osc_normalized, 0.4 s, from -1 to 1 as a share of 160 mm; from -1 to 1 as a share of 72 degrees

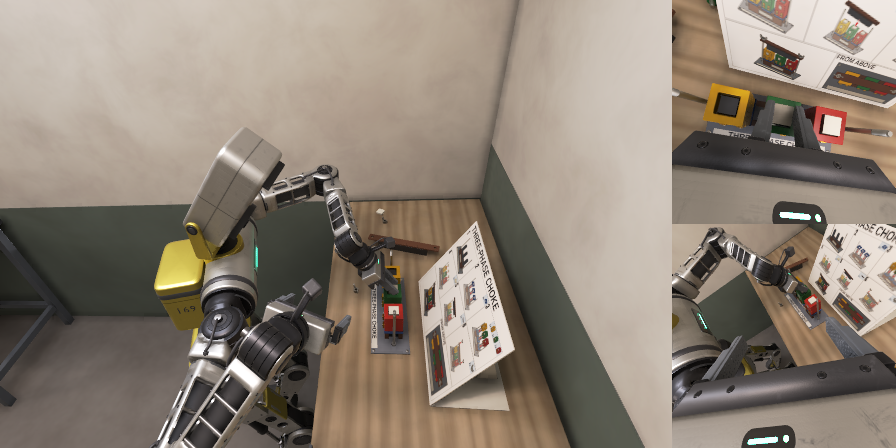R 245 -264 394, 38 72 -58, 83 -54 -13, 110. L 473 -10 127, 57 -14 -81, -24 -97 0, 26. Base. Camera 251 -742 988, 8 77 -63, 98 -16 -8

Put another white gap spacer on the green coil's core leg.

[0.000, 0.000, 0.000, 0.000, 0.000, 0.000, -1.00, -0.003, -0.003, -0.024, 0.000, 0.000, 0.000, 0.70, 0.000, 0.000, 0.000]
